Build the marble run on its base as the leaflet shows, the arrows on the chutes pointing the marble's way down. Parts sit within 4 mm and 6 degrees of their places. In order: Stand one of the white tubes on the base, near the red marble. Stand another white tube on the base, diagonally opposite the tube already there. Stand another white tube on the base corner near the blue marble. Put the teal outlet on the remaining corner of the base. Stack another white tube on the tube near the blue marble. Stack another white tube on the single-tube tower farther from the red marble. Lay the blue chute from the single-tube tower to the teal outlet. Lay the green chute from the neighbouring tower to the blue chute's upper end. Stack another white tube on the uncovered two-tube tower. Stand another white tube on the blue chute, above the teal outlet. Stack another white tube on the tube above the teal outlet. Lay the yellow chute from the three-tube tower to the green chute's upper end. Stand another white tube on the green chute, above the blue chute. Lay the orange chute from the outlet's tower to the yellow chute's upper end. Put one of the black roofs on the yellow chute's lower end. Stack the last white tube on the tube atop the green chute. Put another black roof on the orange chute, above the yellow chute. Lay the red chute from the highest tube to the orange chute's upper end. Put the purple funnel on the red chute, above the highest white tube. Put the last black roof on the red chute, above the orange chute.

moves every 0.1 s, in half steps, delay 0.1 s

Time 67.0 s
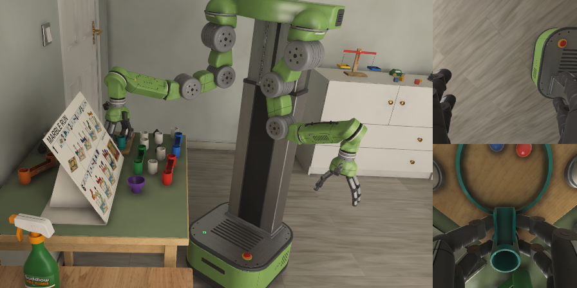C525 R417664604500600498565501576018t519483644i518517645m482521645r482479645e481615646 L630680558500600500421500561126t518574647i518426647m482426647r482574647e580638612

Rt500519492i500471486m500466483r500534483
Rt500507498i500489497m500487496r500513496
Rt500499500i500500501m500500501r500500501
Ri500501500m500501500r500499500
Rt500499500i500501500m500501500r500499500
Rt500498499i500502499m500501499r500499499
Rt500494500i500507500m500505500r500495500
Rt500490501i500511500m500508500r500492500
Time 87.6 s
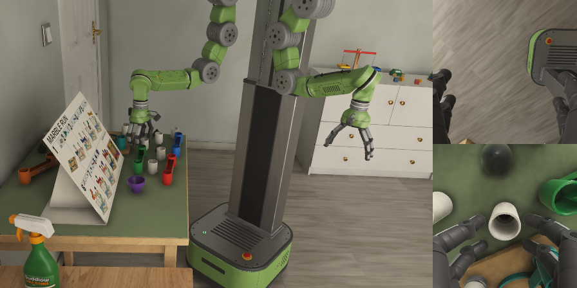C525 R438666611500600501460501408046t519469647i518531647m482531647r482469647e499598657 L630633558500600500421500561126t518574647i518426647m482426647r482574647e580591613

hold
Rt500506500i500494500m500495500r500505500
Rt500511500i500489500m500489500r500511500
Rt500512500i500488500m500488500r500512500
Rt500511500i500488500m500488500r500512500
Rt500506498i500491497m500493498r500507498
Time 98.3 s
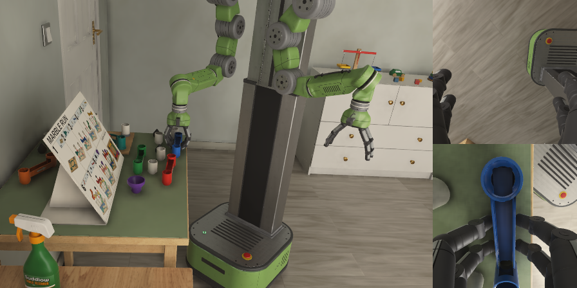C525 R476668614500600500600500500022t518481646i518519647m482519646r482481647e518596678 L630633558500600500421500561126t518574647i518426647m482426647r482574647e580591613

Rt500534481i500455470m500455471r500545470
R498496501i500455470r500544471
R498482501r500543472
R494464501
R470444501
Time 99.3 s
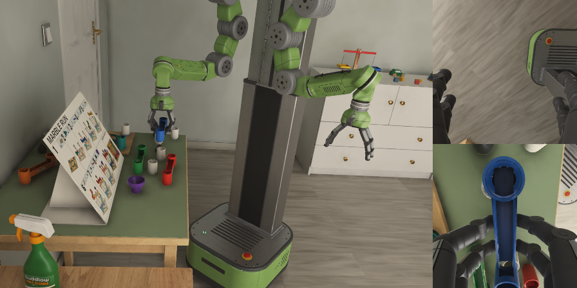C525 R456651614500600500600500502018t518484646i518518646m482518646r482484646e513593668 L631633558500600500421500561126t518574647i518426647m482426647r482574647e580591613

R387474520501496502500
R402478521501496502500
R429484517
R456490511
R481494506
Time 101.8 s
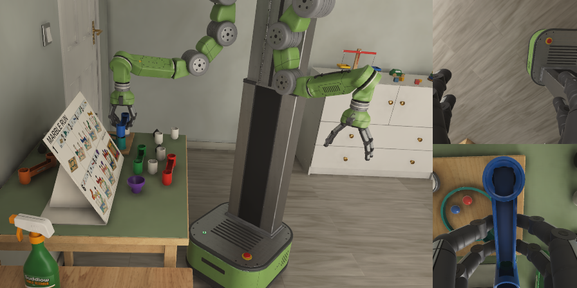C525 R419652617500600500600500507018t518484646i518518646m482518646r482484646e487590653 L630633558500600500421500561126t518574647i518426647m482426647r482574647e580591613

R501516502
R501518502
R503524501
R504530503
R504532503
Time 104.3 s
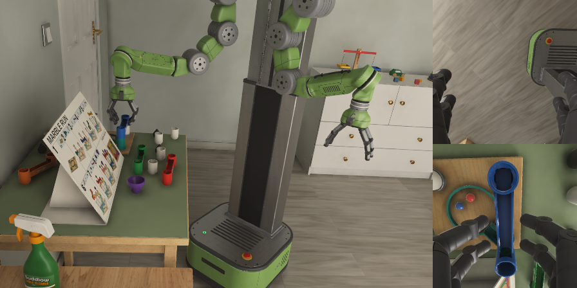C525 R420647617500600500600500507038t518473646i518527647m482527646r482473646e488589653 L630633558500600500421500561126t518574647i518426647m482426647r482574647e580591613

R532472450
R547482425
R558496410
R558508410
R554524412499502498500
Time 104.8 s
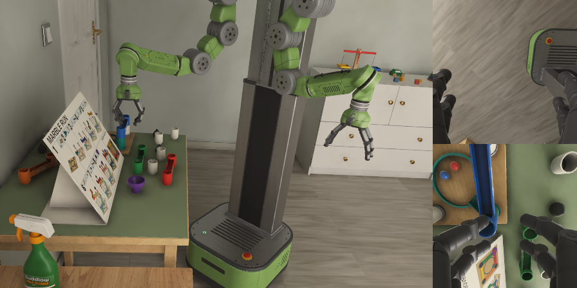C525 R430641601500600501600500507038t518473646i518527647m482527646r482473646e489588649 L630633558500600500421500561126t518574647i518426647m482426647r482574647e580591613

R551536414
R547544416
R545548420
R535540439
R522526462
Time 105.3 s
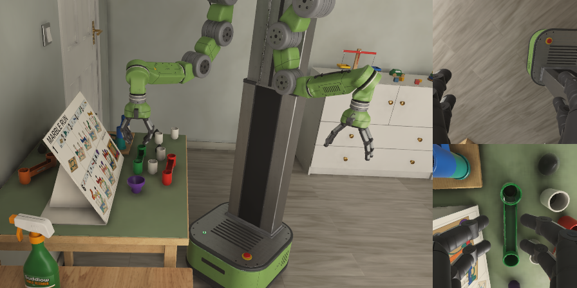C525 R442651579500600501600499506038t518473646i518527647m482527646r482473646e489589640 L630633558500600500421500561126t518574647i518426647m482426647r482574647e580591613

R511512482
hold
hold
hold
R499522503498500501500
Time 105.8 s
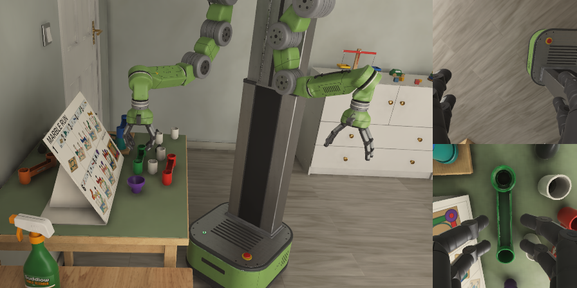C525 R444654575500600500600500506038t518473646i518527647m482527646r482473646e489589637 L630633558500600500421500561126t518574647i518426647m482426647r482574647e580591613

R499546503
R501558502
R500552500
R501540502
R501524502
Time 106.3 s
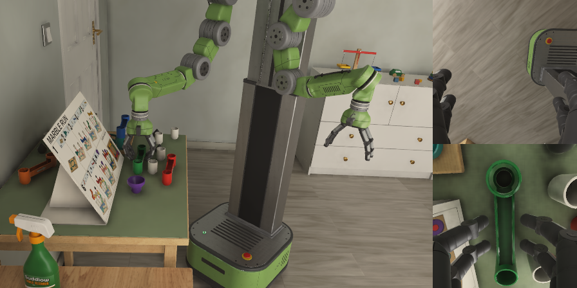C525 R444665575500600500600500506038t518473646i518527647m482527646r482473646e489590637 L630633558500600500421500561126t518574647i518426647m482426647r482574647e580591613

R501512502
R501506502
hold
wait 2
Rt500504500i500495500m500495500r500505500
Rt500510500i500489500m500490500r500510500
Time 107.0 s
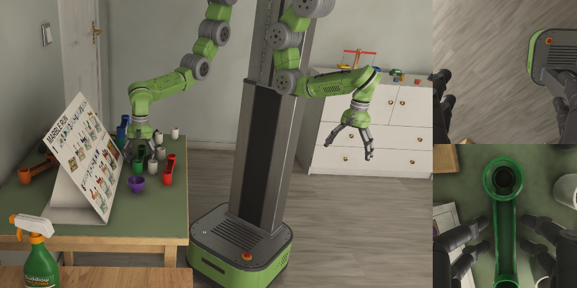C525 R444668575500600500600500506038t518473646i518527647m482527646r482473646e489590636 L630633558500600500421500561126t518574647i518426647m482426647r482574647e580591613

Rt500511500i500488500m500489500r500511500
Rt500502500i500495499m500496499r500504499
Rt500512495i500481492m500481493r500518493
Rt500524488i500465480m500466482r500534482
Rt500531483i500458473m500458474r500542474
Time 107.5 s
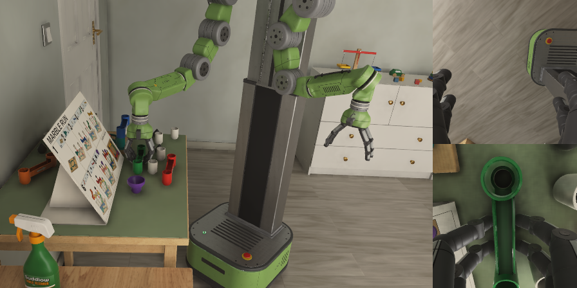C525 R444668575500600500600500506022t518480646i518519647m482519646r482481646e489590636 L630633558500600500421500561126t518574647i518426647m482426647r482574647e580591613

Rm500460474
R501490502
R501474502
R494452515500506500500m500460475
R482430533500516500500
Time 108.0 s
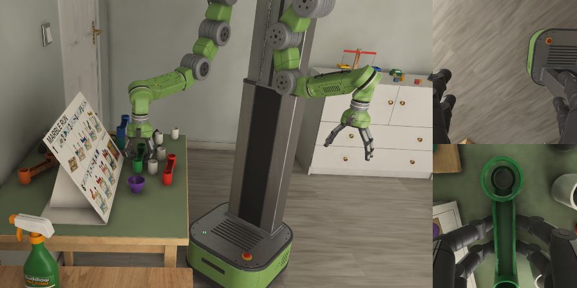C525 R444666575500600500600500506018t518483645i518517645m482517645r482483645e489590637 L630633558500600500421500561126t518574647i518426647m482426647r482574647e580591613

R471420555500534500500
R461420570500554500500
R456430577502570499500
R454442574502576499500
R453454568502578499500
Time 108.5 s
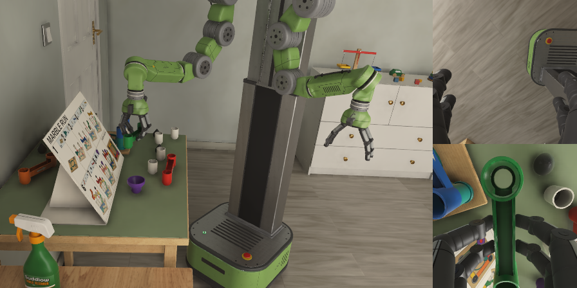C525 R436648589499600499596500471018t518483645i518517645m482517645r482483645e490590644 L630633558500600500421500561126t518574647i518426647m482426647r482574647e580591612

R453464563502576499500
R450472562502576499500
R445478561500576500500
R437484563500576500500
R429486565500576500500
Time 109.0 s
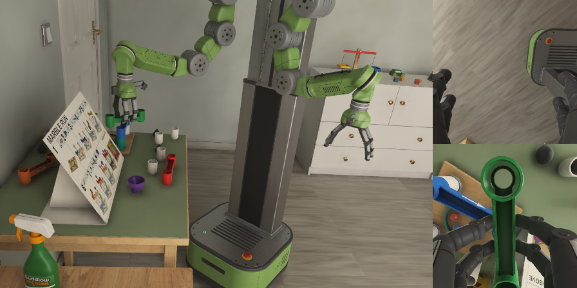C525 R425639603500600500562500421018t518483645i518517645m482517645r482483645e486589648 L630633558500600500421500561126t518574647i518426647m482426647r482574647e580591612

R427486566502564499500
R430488562502548499500
R443490553501530502500
R461492536501516502500
R479494521
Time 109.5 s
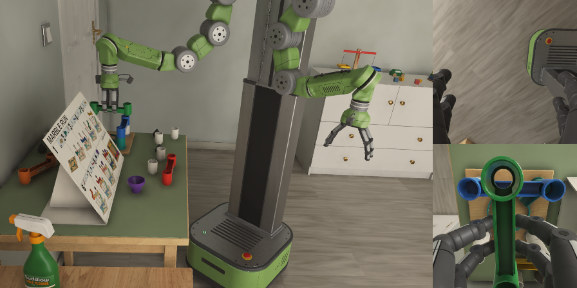C525 R406636620501600500509500400018t518483645i518517645m482517645r482483645e475586650 L630633558500600500421500561126t518574647i518426647m482426647r482574647e580591612

hold
R499498503
hold
hold
R503500505
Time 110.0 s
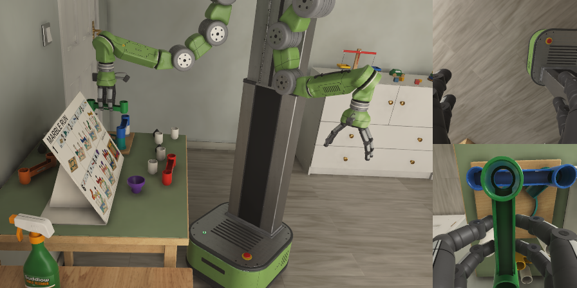C525 R403636623500600500507500400018t518483645i518517645m482517645r482483645e473586651 L630633558500600500421500561126t518574647i518426647m482426647r482574647e580591613

R502502512
R501504518
R500506521501500502500
R501508522
R501508522
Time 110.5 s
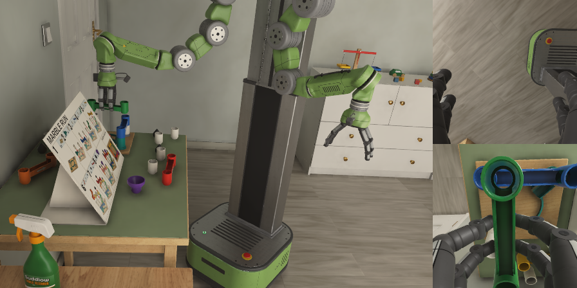C525 R402637626500600500507500400018t518483645i518517645m482517645r482483645e474586652 L630633558500600500421500561126t518574647i518426647m482426647r482574647e580591613

R500508521
R500510521
R501510518
R501508513501500502500
R501506511
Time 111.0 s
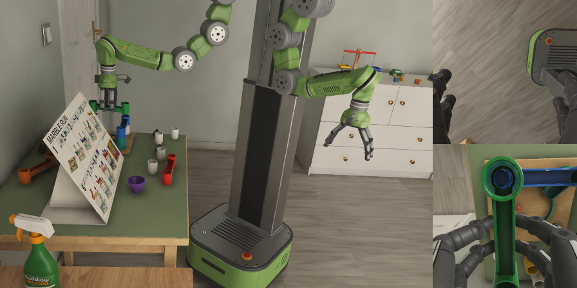C525 R402640631500600501507501400018t518483645i518517645m482517645r482483645e475588654 L630633558500600500421500561126t518574647i518426647m482426647r482574647e580591613

R502506508
R503506505
R502506503
R501508502
R501510502
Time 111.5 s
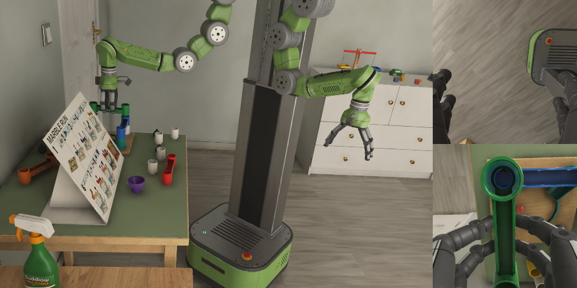C525 R402642632499600501507501400018t518483645i518517645m482517645r482483645e476588654 L630633558500600500421500561126t518574647i518426647m482426647r482574647e580591613

R501514502
R501516502
R503522501
R505526502
R505528502
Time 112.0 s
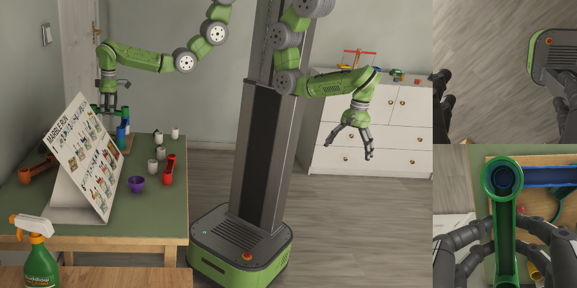C525 R402645632498600501507501400018t518483645i518517645m482517645r482483645e476589654 L631633558500600500421500561126t518574647i518426647m482426647r482574647e580591613

hold
hold
hold
R505514502t500515494i500477490m500477490r500523490
R505504502t500500501i500499500m500499500r500501500
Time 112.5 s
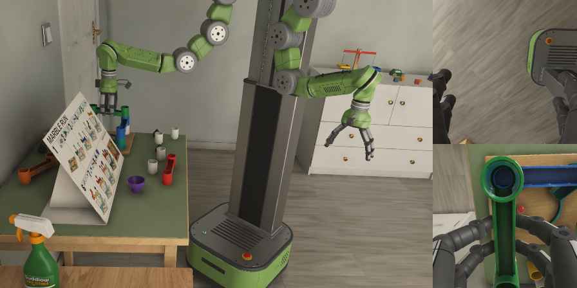C525 R402645632498600501507501400018t518483645i518517645m482517645r482483645e476589654 L631633558500600500421500561126t518574647i518426647m482426647r482574647e580591613

R505502502t500499500i500501500m500501500r500499500
Rt500499500i500501500m500501500r500499500
Rt500499499i500501500m500501500r500499500
R504500503t500498500i500502500m500502500r500498500
Rt500494500i500506500m500506500r500494500
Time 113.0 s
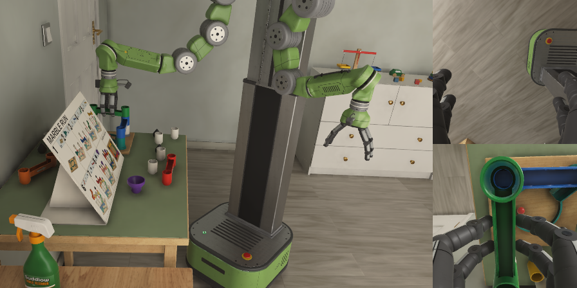C525 R402645632499600501507501400024t518480645i518520646m482520646r482480646e476589654 L630633558500600500421500561126t518574647i518426647m482426647r482574647e580591613

Rt500493501i500507501m500507501r500494501
Rt500496501m500505501
Rt500498501
R503494501t500497500i500504500m500504500r500496500
R503480501t500496500i500505500m500505500r500495500
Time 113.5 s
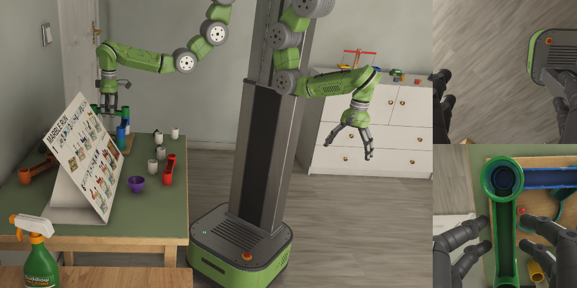C525 R402645632499600501507501400037t518473646i518526646m482526647r482474647e476589655 L630633558500600500421500561126t518574647i518426647m482426647r482574647e580591612

R503464501i500504500
R503444498
R509436488
R527450462
R547474432
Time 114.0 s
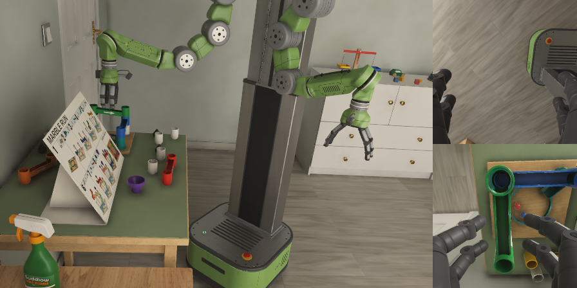C525 R403634631498600501507501400045t518470646i518531646m482531647r482469647e476587654 L630633558500600500421500561126t518574647i518426647m482426647r482574647e580591613

R563500412
R569516402499500498500
R575528401
R575532401
R574534403
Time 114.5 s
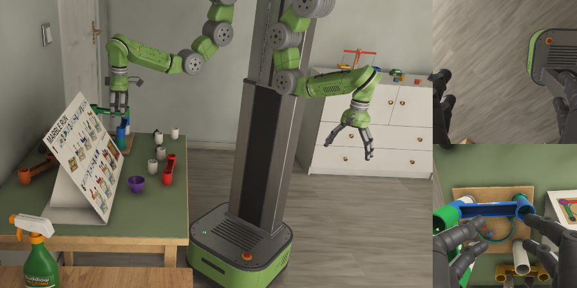C525 R420636607499600501507501400045t518470646i518531646m482531647r482469647e483589648 L630633558500600500421500561126t518574647i518426647m482426647r482574647e580591613

R571534403497500499500
R574536403
R573538402
R571538403
R570536404
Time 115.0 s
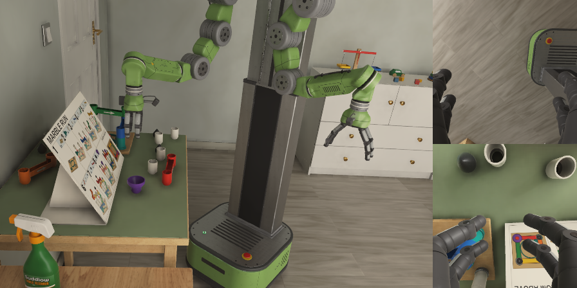C525 R438646582499600501507501400045t518470646i518531646m482531647r482469647e488591641 L630633558500600500421500561126t518574647i518426647m482426647r482574647e580591613

R567534412
R559530421
R542522444
R526512465
R512506484
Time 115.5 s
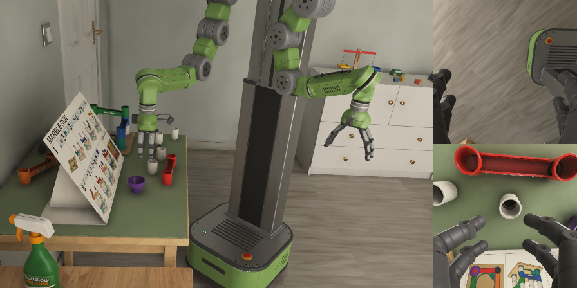C525 R453653562499600501507501400045t518470646i518531646m482531647r482469647e490589630 L630633558500600500421500561126t518574647i518426647m482426647r482574647e580591613

R503500496497500499500
hold
hold
hold
hold
R499520503
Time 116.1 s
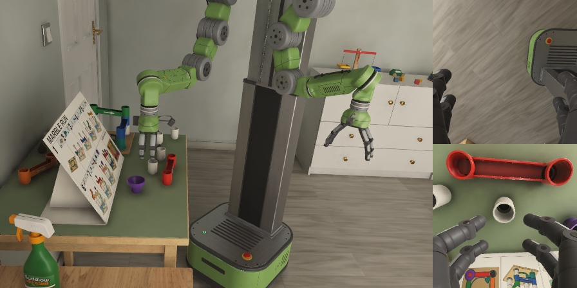C525 R454654561500600500507500400045t518470646i518531646m482531647r482469647e490589629 L630633558500600500421500561126t518574647i518426647m482426647r482574647e580591613

R499540503
R499552503
R498548501
R498534501
R501520502
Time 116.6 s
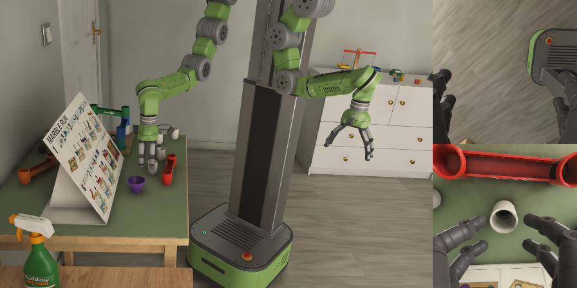C525 R453662561500600500507500400045t518470646i518531646m482531647r482469647e490589628 L630633558500600500421500561126t518574647i518426647m482426647r482574647e580591613

R501510502
R501506502
hold
hold
hold
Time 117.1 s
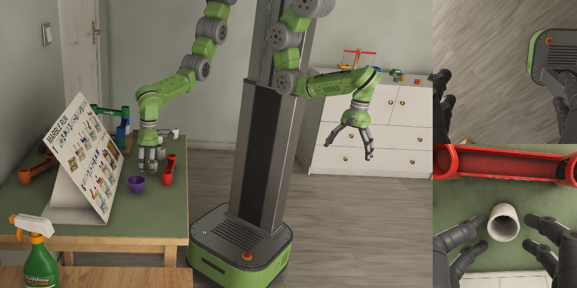C525 R453666561500600500507500400045t518470646i518531646m482531647r482469647e489589627 L630633558500600500421500561126t518574647i518426647m482426647r482574647e580591613

Rt500505500i500495500m500495500r500505500
Rt500511500i500489500m500489500r500511500
Rt500511500i500488500m500488500r500512500
Rt500511500i500488500m500488500r500512500
Rt500505498i500491497m500493497r500507497
Rt500517492i500473488m500478489r500522489
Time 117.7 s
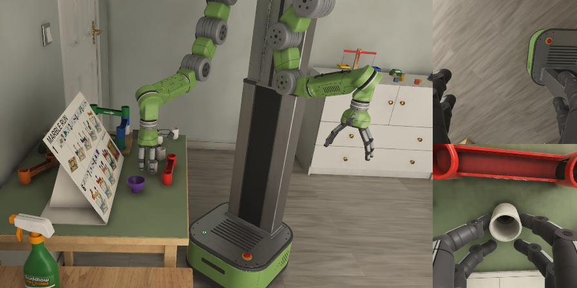C525 R453666561500600500507500400029t518479647i518524648m482518647r482483647e489589628 L630633558500600500421500561126t518574647i518426647m482426647r482574647e580591613

Rt500528484i500458475m500466478r500534478
Rt500531483i500457474m500469480r500531480
R499490503t501534482i500455472m500473483r500526483
R499474503t501533483m500474484r500526484
R490456510
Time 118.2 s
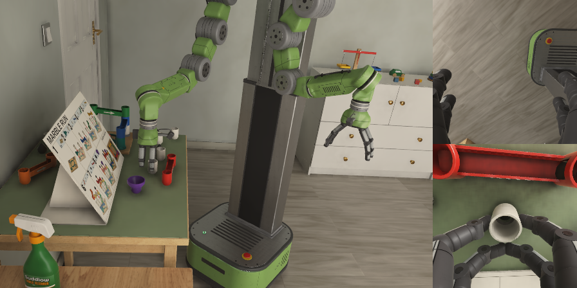C525 R453665561500600500507500400026t518480646i518522646m482505640r482495639e490589628 L630633558500600500421500561126t518574647i518426647m482426647r482574647e580591613

R473442525
R450436546
R429434565
R413438578
R405442583
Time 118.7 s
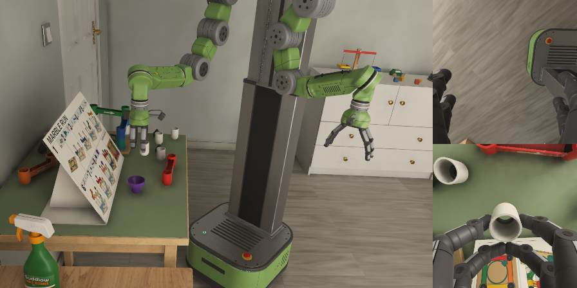C525 R442650571500600499507499400026t519480646i518522646m482505640r482495640e488590633 L630633558500600500421500561126t518574647i518426647m482426647r482574647e580591612

R403446584
R403448584
R404452582
R405460576
R410472564
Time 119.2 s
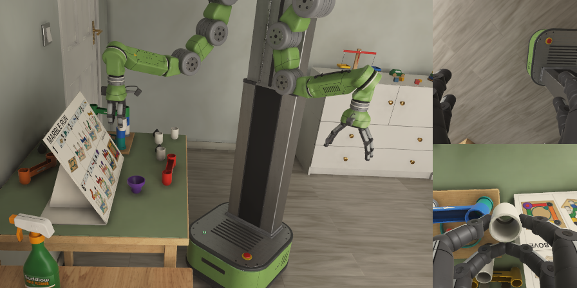C525 R417637592500600499507499400026t519480646i518522646m482505640r482495640e478587639 L630633558500600500421500561126t518574647i518426647m482426647r482574647e580591612

R419484548
R419490532
R415494520
R410494507
R411496493
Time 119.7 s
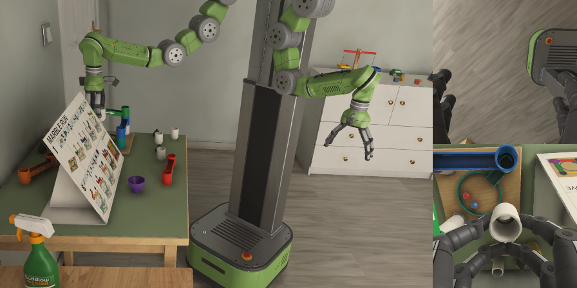C525 R395635601500600500507500400026t519480646i518522646m482505640r482495640e464579639 L630633558500600500421500561126t518574647i518426647m482426647r482574647e580591612

R423496486t499533483i501454472
R446496485
R469496490i501454472
Ri501454472
R500496500i501454472
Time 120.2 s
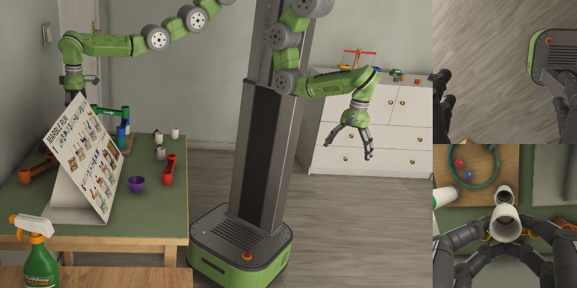C525 R380634598501600500507500400026t518480646i518522646m482505640r482495640e448565633 L630633558500600500421500561126t518574647i518426647m482426647r482574647e580591612

Ri501454472
hold
hold
hold
R502500499
hold
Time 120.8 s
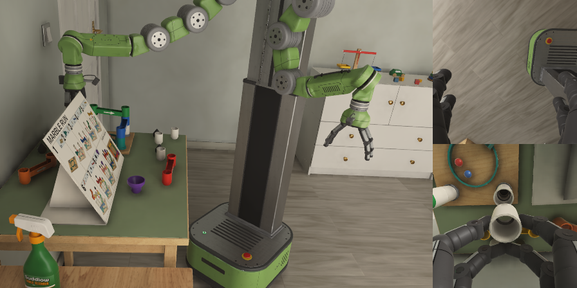C525 R379634598500600500507500400026t518480646i518522646m482505640r482495640e448564633 L630633558500600500421500561126t518574647i518426647m482426647r482574647e580591613

hold
hold
R508502502
R511504503
R514508504
R513508502
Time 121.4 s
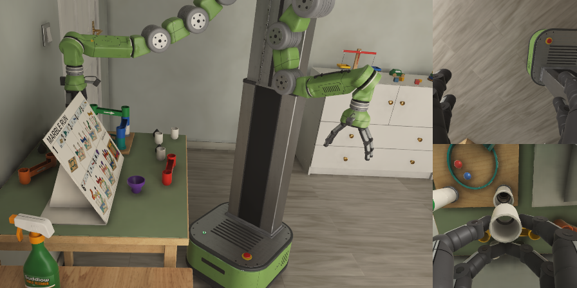C525 R381635598500600500507500400026t518480646i518522646m482505640r482495640e449565634 L630633558500600500421500561126t518574647i518426647m482426647r482574647e580591613

R515512503
R513510502
R511512503
R508510502
R506508503
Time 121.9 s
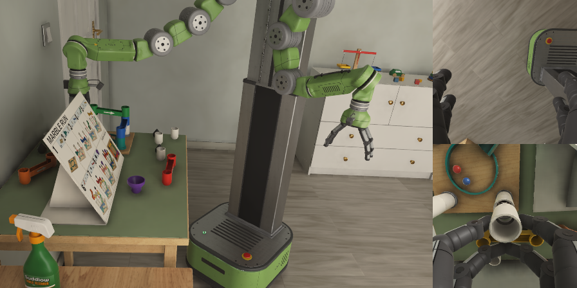C525 R383638598500600500507500400026t518480646i518522646m482505640r482495640e451569634 L630633558500600500421500561126t518574647i518426647m482426647r482574647e580591613

R505508502
R503510501
R503512501
R501514502
R503516501
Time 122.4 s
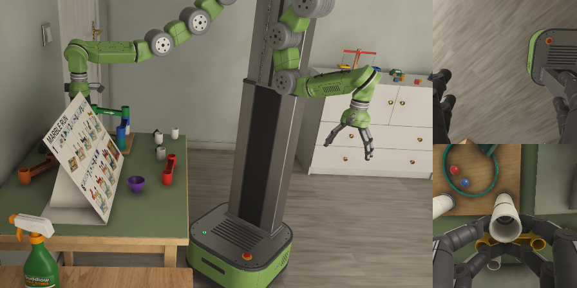C525 R384641599500600500507500400026t518480646i518522646m482505640r482495640e452569634 L630633558500600500421500561126t518574647i518426647m482426647r482574647e580591613

R504520503
R506526503499498498500
L500500500
R504518503500500500500
hold
